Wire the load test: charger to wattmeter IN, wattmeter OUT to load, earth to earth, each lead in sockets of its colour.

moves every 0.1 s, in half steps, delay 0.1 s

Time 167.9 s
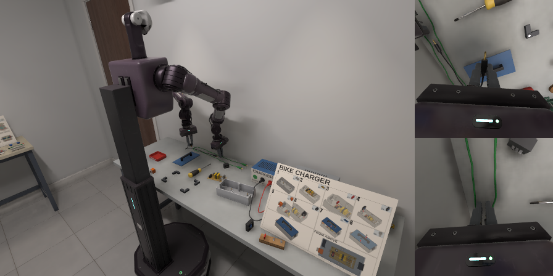C524 R505702605509600502430508429007e509584547 L454672600504600496407502463012e411559647

R498508499
hold
hold
R498498499
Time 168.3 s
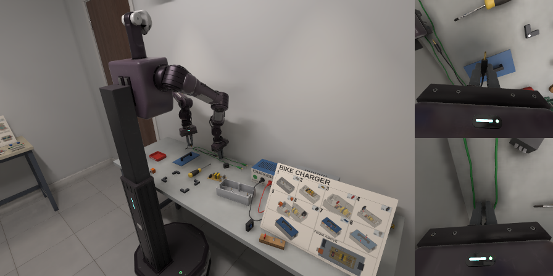C524 R505705605509600502430508429012e507586548 L454672600504600496407502463012e411559647

hold
R494498500
R487498510
R477498517
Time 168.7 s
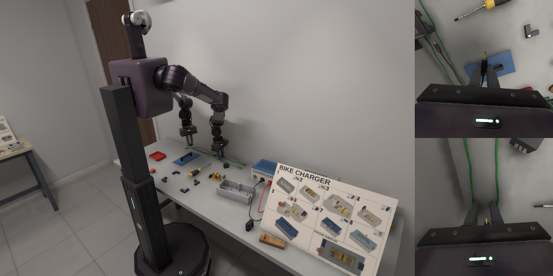C524 R505705605509600502430508429024e507586548 L454672600504600496407502463012e411559647

R470498522
R472498523
R472498523
R472498521
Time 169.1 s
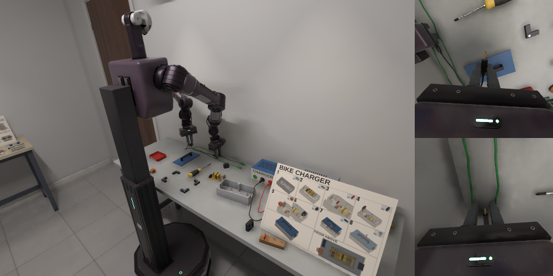C524 R500705610509600502430508429024e502587552 L454672600504600496407502463012e411559647

R473498519e468500528
R477498517
R485498511
hold
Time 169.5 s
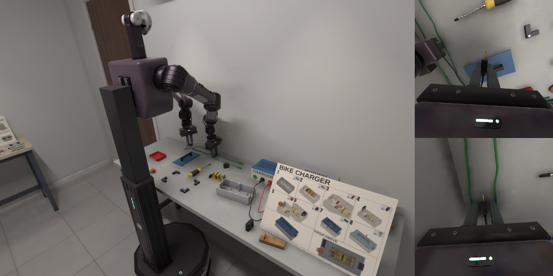C524 R494705615509600502430508429024e496587557 L454672600504600496407502463012e411559647

hold
hold
hold
hold
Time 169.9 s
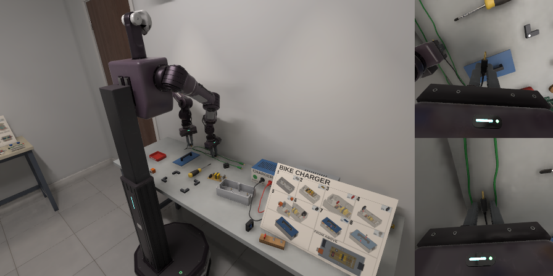C524 R494705616509600502430508429024e496587557 L454672600504600496407502463012e411559647

R501498496
hold
hold
hold
R498498499500500500476
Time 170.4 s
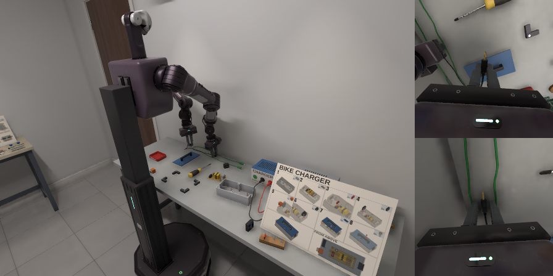C524 R494705615509600502430508429024e496587557 L454672600504600496407502463012e411559647

R496496499
R489476504
R481452510 L498496499
R473428516 L492478501
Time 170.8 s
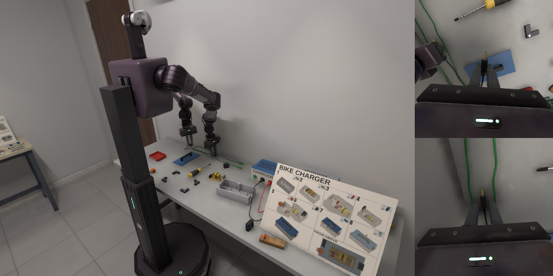C524 R492701616509600502430508429014e497586557 L454672600504600496407502463012e411559647

R467414519 L482454506
R463404524 L472432511
R462404523 L464418514
R461404524e502458523 L461410514500496500500
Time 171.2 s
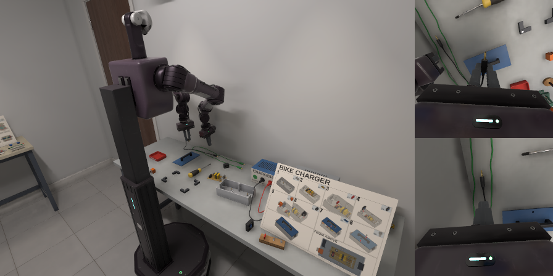C524 R485682622509600502430508429000e502579558 L450660602504600496407503463012e406553651

R461404524e495458527 L463410516502490501500
R462404523e492448530 L466418515503472500500
R462402523e489430538 L467432514504454495500
R466402521500498500500e489414538 L475456510502444494500
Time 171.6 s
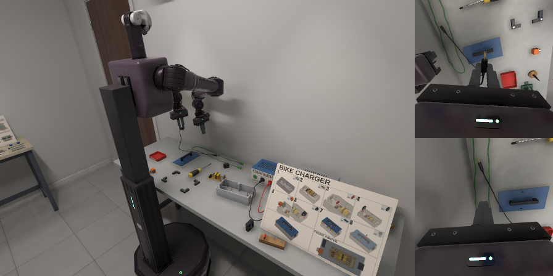C524 R477660627509600502430508429000e503569564 L442641606506600498414504449012e395541656

R473402513500492500500e493412526 L486478507502438494500
R502412489500472497500e517422502 L495486509502436491500
R533426462502450494500e548436472 L504486511502436491500
R554446444504440493500 L517480520501436490500
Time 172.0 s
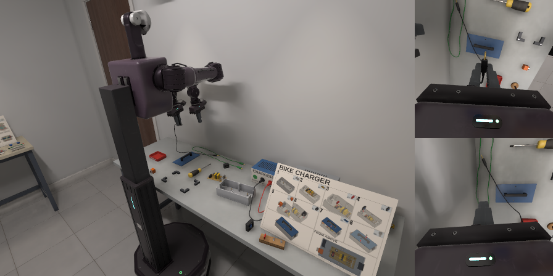C524 R474640628511599504442510419000e503550568 L439636609512599504447509416012e388539657

R566462433502436491500 L530474529499438489500
R570470431501434490500 L540470540498438487500
R566470433500434487500 L543468548498438487500
R565470434499434486500 L545468549497438485500e498486499
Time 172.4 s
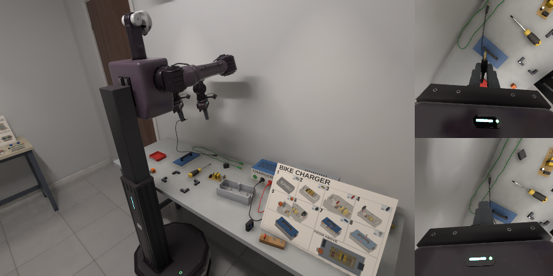C524 R489632614514598512488514402000e519540553 L446630617517598509494511401012e385538658

R566472433497434485500 L545470546497438485500
R569472433499436483500 L543472542496438483500
R567472434499436483500 L538476538493440483500
R565472434497438482500e522476395 L534478534493442483500
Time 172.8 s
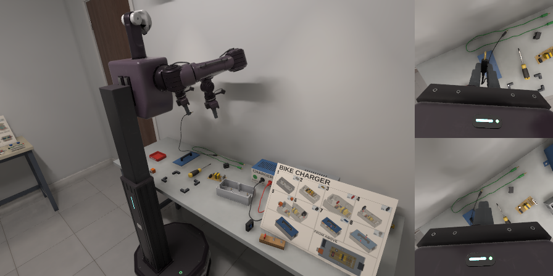C524 R504625599518596520539512409000e529533532 L456624628523596516542505409012e384536658

R559474440497444482500 L529480533495448485500
R545478454497456485500 L522484527496460486500
R529486470498470490500 L514490517496472489500
R513492485498484493500 L506494508498486493500
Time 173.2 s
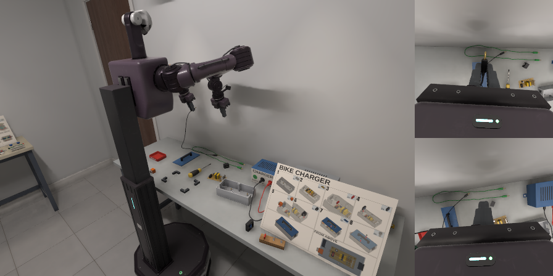C524 R516620588521594526571504430000e532530509 L463620634527594520571495430012e384537658

hold
L496500502500500500500
R497498500500500500500
hold
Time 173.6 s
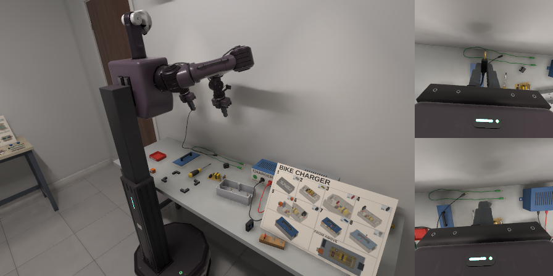C524 R517620587521594526574502433000e532530506 L463620635528594521573493432012e384537658

hold
hold
hold
R499500502
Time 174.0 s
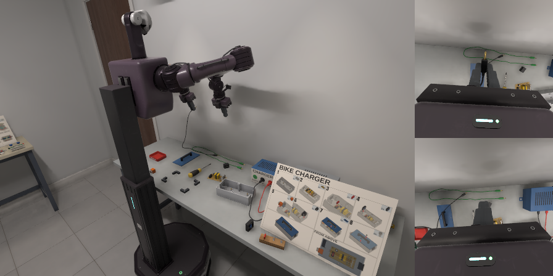C524 R517620587521594526575502433000e532530506 L463620635527594521573493432012e383537658

hold
hold
hold
hold
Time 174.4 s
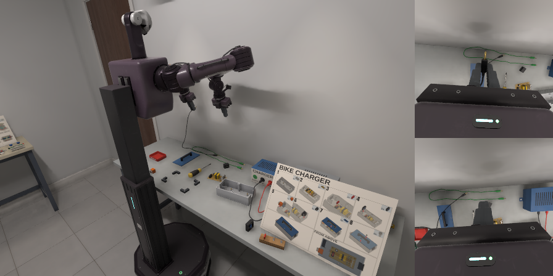C524 R517620587521594526575502433000e532530506 L463620635527594521573493432012e383537658

R486512501499502502528 L488492477497500503500e511478496
R473526503496506505500 L478484455496500505500e521460491
R463540503496510507500 L475480444495500506500e523450488
R455550503495510509500 L473480437492500506500e522456487
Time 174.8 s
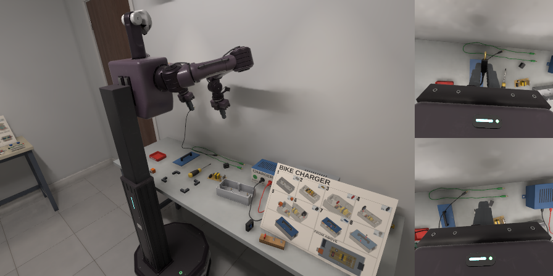C524 R513624588520595524572502431000e532530510 L460618629525595519573494432012e385532657

R451558505493512508500 L472478434492500506500e520452486
R447562507493514508500 L470480434493502508500e523458486
R445560508494514510500 L468480436493502508500e519474490
R444560507492512509500 L468480436492500506500e518490492
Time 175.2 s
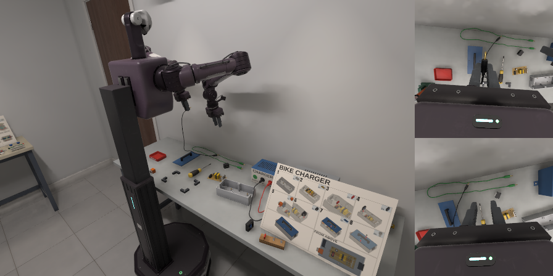C524 R502638589515597518565503424028e532536523 L454614615520597513573494432012e390522653

R445560505493512508500 L467484437491502508500e515504497
R447562507493514508500 L460496445492506509500
R447562507492514509500 L451522468495514506500
R447560507492514509500 L444548497497522503500
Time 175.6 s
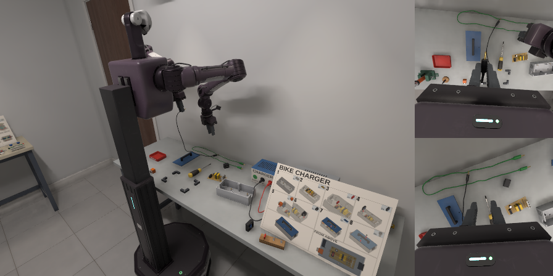C524 R491652591510599510556503417028e528545536 L446612602515599507571494430012e394521652

R447560507492514506500 L443562517496524502500
R448560508493512505500 L444566525497526500500
R461560506496508505500e471542533 L447566525500526500500
R476556500497506503500e478534523 L452562522500522500500
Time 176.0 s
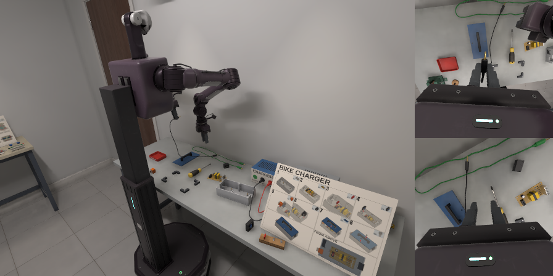C524 R480666593506600504548500412028e522556546 L434626607515599502557493418012e382531657

R490542496 L463548516500518500500
R498530496 L475532510500514500500
R501514498 L488516505
R500504497
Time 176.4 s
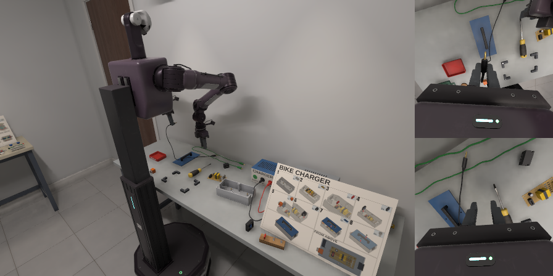C524 R477675593505600503546500411028e519563549 L427636610515599500546493412012e369539658

hold
hold
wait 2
R503498497 L502498494
hold
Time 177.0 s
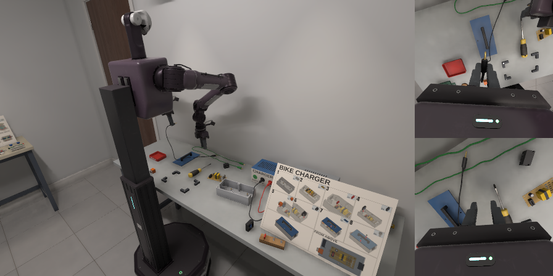C524 R477675593505600503546500411028e518563549 L427636611515599500546493412012e368539658

hold
L500498497
hold
hold
R500500500
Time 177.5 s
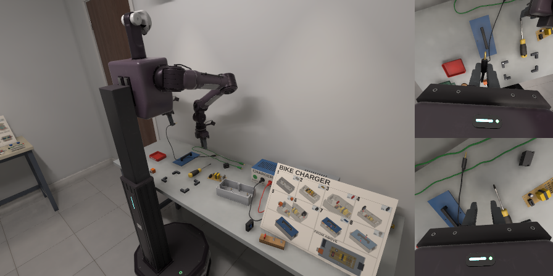C524 R478675593505600503546500411028e519563549 L427636610515599500546493412012e369539658

R502500501 B498500500
R503498503499500502500 B496500500
R505498504 B495500500
R506498505 B494500500
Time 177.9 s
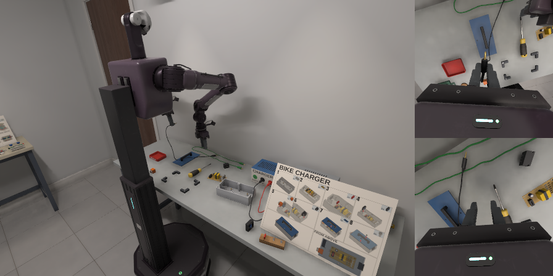C524 R478675594504600502546500411028e518563549 L426636610515599500546493412012e368539657

R511498509 B492500500
R514498512 B491500500
R512498513 B490500500
R512498513 B489500500
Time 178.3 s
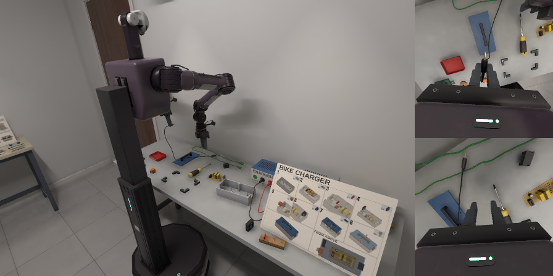C524 R478675593504600502546500411028e516562547 L424636607515599500546493412012e366539655

R514500515 B488500500
R518500516 B487500500
R520498517 B487500500
R520498520 B486500500
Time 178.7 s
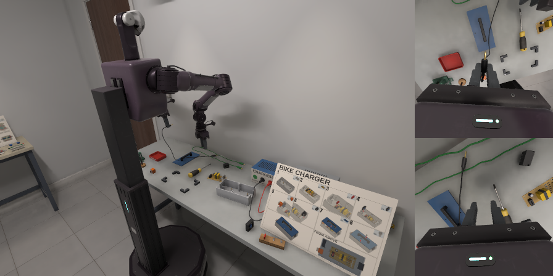C524 R478675593504600502546500411028e511562544 L420636603515599500546493412012e362539651

R520498520 B485500500
R520498520 B484500500
R520498520 B484500500
R521498521 B484500500
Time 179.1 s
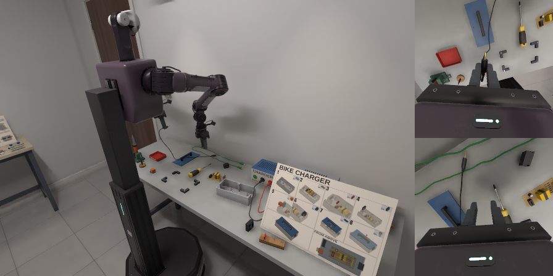C524 R478675593504600502546500411028e506562540 L416636598515599500546493412012e358539646

R523498522 B484500500
R523500522 B484500500
R521500521 B484500500
R519498521 B484501500
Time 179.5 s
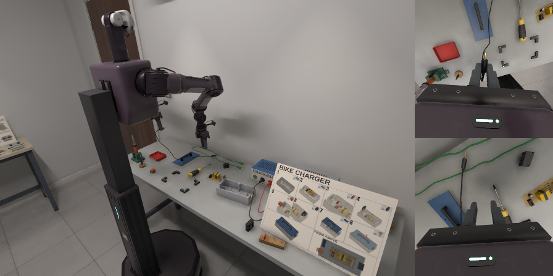C524 R478675594504600502546500411028e500562537 L411636592515599500546493412012e353539641

R520498520 B484501500
R520498520e486496517 B485500500
R518498518 B485500500
R520498517 B486500500
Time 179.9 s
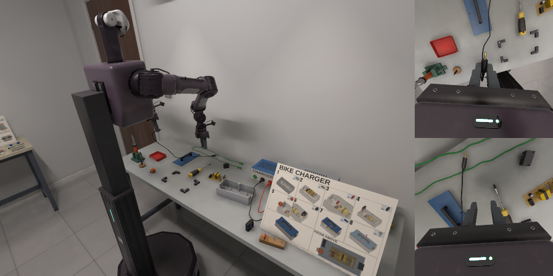C524 R478675594504600502546500411028e493562534 L406636587515599500546493412012e348539636

R517500517 B487500500
R515498516 B488500500
R515498513 B489500500
R514498512 B490500500
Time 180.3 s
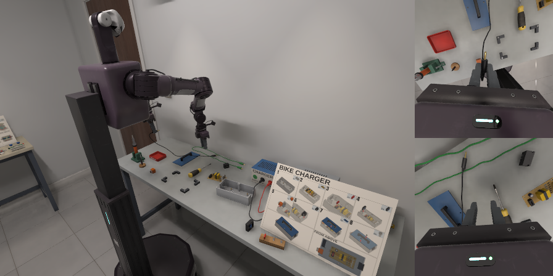C524 R478675594504600502546500411028e486562532 L402636583515599500546493412012e344539631

R512498510 B491500500
R509498508 B492500500
R508498507 B493500500
R507500504 B495500500
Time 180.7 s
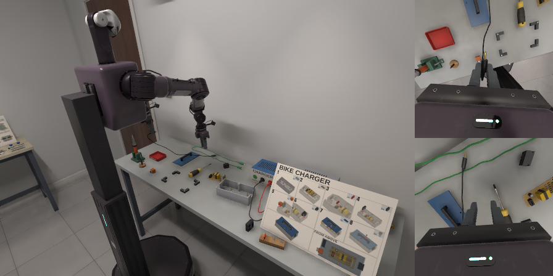C524 R478675594504600502546500411028e481562531 L400636580515599500546493412012e342539628

R506500502 L500498497 B497500500
B498500500
R501498498
hold
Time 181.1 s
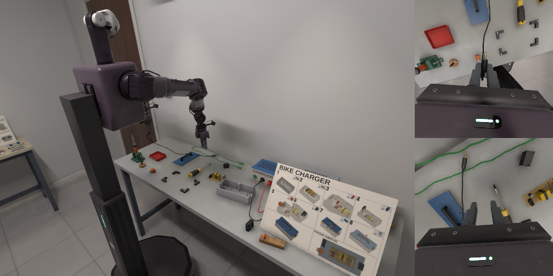C524 R478675594504600502546500411028e479563531 L399636579515599500546493412012e340539627

hold
R500498497
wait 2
L509480492500502503500
L517460486499504504500
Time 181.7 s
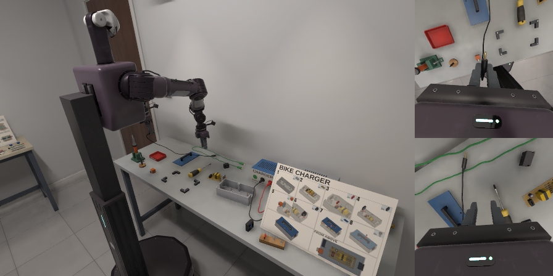C524 R478675594504600502546500411028e479563531 L399636579515599500546493412012e340539627

L524450481498506506500
R501498496 L528444479498508506500
L531442479498508506500
L528442479498508506500
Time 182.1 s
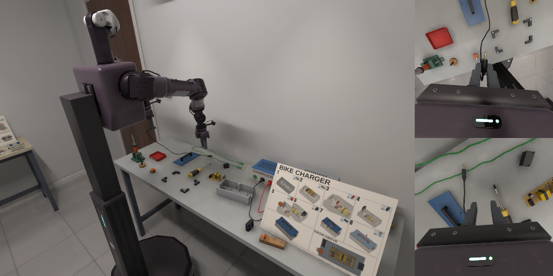C524 R478675594504600502546500411028e479563531 L404626576512599498542493410012e348532626

L528442479498508506500
L527442481498506506500e532456485
L530442481498506506500e528440479
L530442481498508506500e525444477
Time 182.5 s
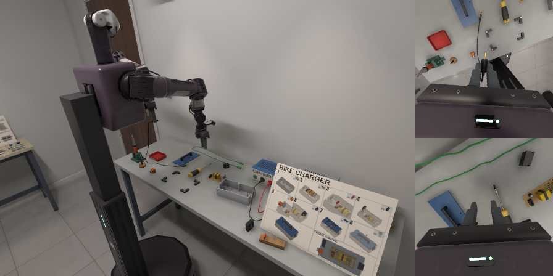C524 R478675594504600502546500411028e479563531 L410613572507600496537494407012e355523624

L528444479498508506500e521458481
L527444481499508504500
L522454484497506503500e519488490
L515468489497504503500e514498496
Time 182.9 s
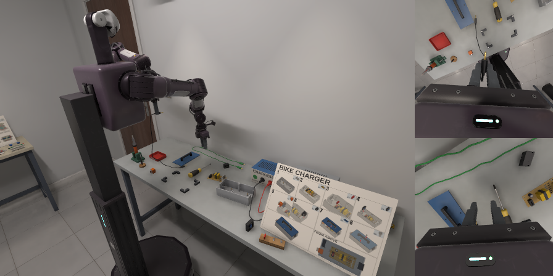C524 R478675594504600502546500411028e479563531 L417600569503600494532494405012e361512619

L502498501500500500500
L490528515503496497500
L481552526502492494500
L478564531504492493500
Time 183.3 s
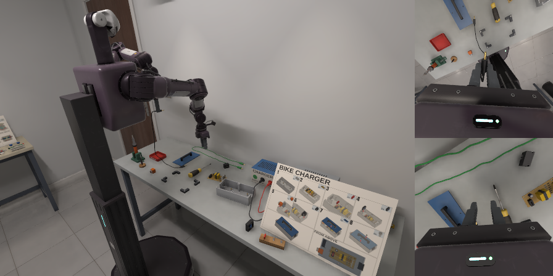C524 R478675593504600502546500411028e479563531 L418599569502600494532494405012e361514619

L476568534504492493500
L474570536504490493500
L474570536504490493500
L476570534504490493500e460540513
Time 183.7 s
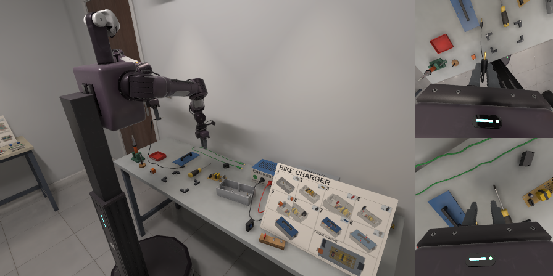C524 R478675594504600502546500411028e479563530 L413615577508600496538493408012e354524624

L477566533504490493500
L480560530504492493500
L483546523502494494500
L488530514501494496500
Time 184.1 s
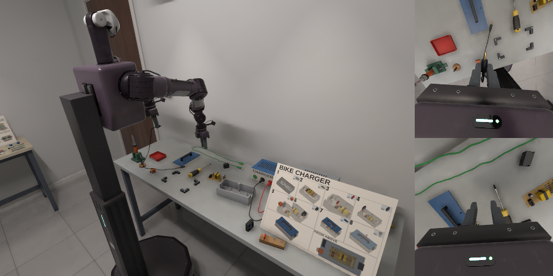C524 R478675594504600502546500411028e479563530 L408630585513599499544493410012e345533626

L493514505
L498504499
hold
hold
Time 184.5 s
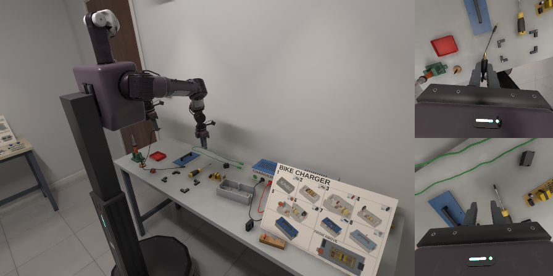C524 R478675594504600502546500411028e479563530 L406635588515599500546493412012e341536627

hold
R475502492500506500492
R449506485500514500500
R428510480500520500500
